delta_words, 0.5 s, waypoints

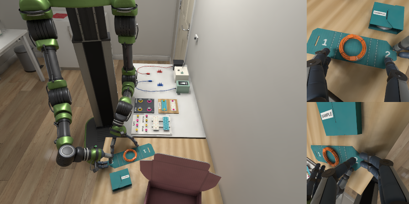R -214 903 483, 40 90 16, -84 43 -32, 8, tips 0 -13 146, 12 12 147, -12 12 146. L -134 900 567, 30 82 -48, -88 4 -48, 126, tips 0 75 146, 12 -74 146, -12 -74 147. Base. Camera 1692, 2 68 73, 100 -3 0

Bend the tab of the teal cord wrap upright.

R left 14 down 8 near 7 tipnear 1 tipleft 2t500500500i500500500m500499500 L down 13 near 1 tipaway 0t500500500i500500500m500501499 B500500500
